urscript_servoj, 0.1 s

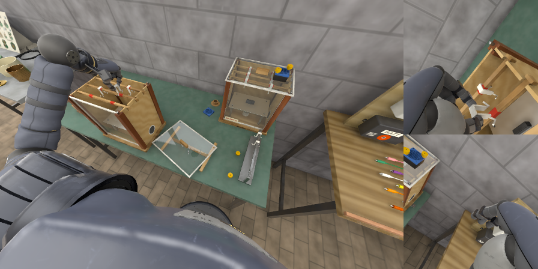R joints -7 125 28 102 111 -65 29, 496 -355 1274, 0 0 -100, 100 0 0, 96, tips 15 -12 123, 21 106 124, 4 106 125, -13 107 122, -28 104 102. L joints -2 60 33 117 52 -91 -6, 437 533 1063, 3 32 -95, -100 5 -1, 5, tips 16 -33 124, 15 -61 125, 7 -45 63, -10 -43 56, -22 -42 51. Torso joints 720. Base. Head 21 56. Camera 116 25 1418, 52 20 -83, 36 -93 0
servoj([-0.1209, 2.1776, 0.4834, 1.7885, 1.9408, -1.1375, 0.5012]) # right
rq_move(0) # right
set_thumb([0.015, -0.012, 0.123]) # right
set_index([0.021, 0.106, 0.124]) # right
set_middle([0.004, 0.106, 0.125]) # right
set_ring([-0.013, 0.107, 0.122]) # right
set_little([-0.028, 0.104, 0.102]) # right
servoj([-0.0275, 1.0412, 0.5774, 2.0355, 0.8997, -1.5944, -0.0985]) # left
rq_move(242) # left
set_thumb([0.016, -0.033, 0.124]) # left
set_index([0.015, -0.061, 0.125]) # left
set_middle([0.007, -0.045, 0.063]) # left
set_ring([-0.010, -0.043, 0.056]) # left
set_little([-0.022, -0.042, 0.051]) # left
set_torso([0.720])
set_base([0.000, 0.000, 0.0000])
set_head([0.3650, 0.9845])

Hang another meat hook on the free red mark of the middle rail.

servoj([-0.0379, 1.0289, 0.5768, 2.0364, 0.8887, -1.5851, -0.1019]) # left
rq_move(255) # left
set_thumb([0.017, -0.045, 0.120]) # left
set_index([0.017, -0.049, 0.121]) # left
set_little([-0.022, -0.042, 0.050]) # left
set_base([0.000, 0.000, -0.0001])
set_head([0.3631, 0.9845])
